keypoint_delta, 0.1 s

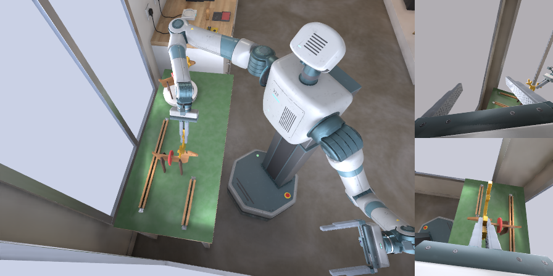R -156 1021 557, -9 86 -50, -99 -1 16, 9. L 372 874 50, -99 7 -12, -13 -34 93, 128. Base. Camera 1340, -3 87 48, 100 4 0

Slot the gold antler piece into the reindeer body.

R509515505492499501509500498 L500500500499499499499499500 B500500500
